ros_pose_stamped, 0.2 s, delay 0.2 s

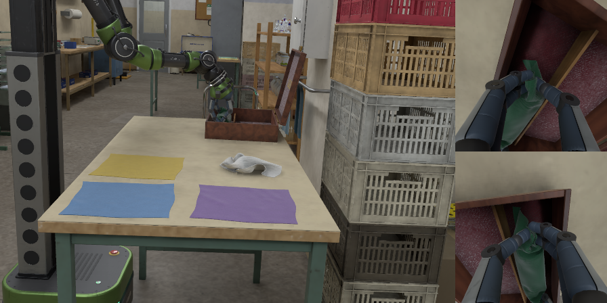R 611 42 919, 0 0 -100, -100 4 0, 0, tips 0 -8 144, 12 5 147, -12 7 147. L 615 248 919, 0 0 -100, 95 31 0, 0, tips 0 9 146, 12 -6 147, -12 -6 147. Base. Camera 658 -1931 1286, 0 97 -25, 100 2 5
right_pose: {position: {x: 0.6107, y: 0.0419, z: 0.9187}, orientation: {x: -0.693, y: 0.721, z: 0.001, w: 0.002}}
right_gripper: {position: 0.0000}
right_thumb: {thumb_x: 0.0000, thumb_y: -0.0083, thumb_z: 0.1443}
right_index: {index_x: 0.0115, index_y: 0.0048, index_z: 0.1466}
right_middle: {middle_x: -0.0115, middle_y: 0.0067, middle_z: 0.1465}
left_pose: {position: {x: 0.6152, y: 0.2484, z: 0.9192}, orientation: {x: 0.589, y: 0.808, z: 0.001, w: 0.002}}
left_gripper: {position: 0.0000}
left_thumb: {thumb_x: 0.0000, thumb_y: 0.0087, thumb_z: 0.1458}
left_index: {index_x: 0.0115, index_y: -0.0059, index_z: 0.1469}
left_middle: {middle_x: -0.0115, middle_y: -0.0063, middle_z: 0.1473}
base: {forward: 0.0000, left: 0.0000, turn_left: 0.000}

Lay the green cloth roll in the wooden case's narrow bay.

right_pose: {position: {x: 0.6143, y: 0.0455, z: 0.9084}, orientation: {x: -0.692, y: 0.722, z: 0.002, w: 0.002}}
right_thumb: {thumb_x: 0.0000, thumb_y: 0.0085, thumb_z: 0.1355}
right_index: {index_x: 0.0115, index_y: -0.0097, index_z: 0.1397}
right_middle: {middle_x: -0.0115, middle_y: -0.0079, middle_z: 0.1397}
left_pose: {position: {x: 0.6191, y: 0.2509, z: 0.9085}, orientation: {x: 0.588, y: 0.809, z: 0.000, w: 0.003}}
left_thumb: {thumb_x: 0.0000, thumb_y: -0.0122, thumb_z: 0.1348}
left_index: {index_x: 0.0115, index_y: 0.0099, index_z: 0.1391}
left_middle: {middle_x: -0.0115, middle_y: 0.0103, middle_z: 0.1393}
base: {forward: -0.0001, left: -0.0001, turn_left: 0.000}
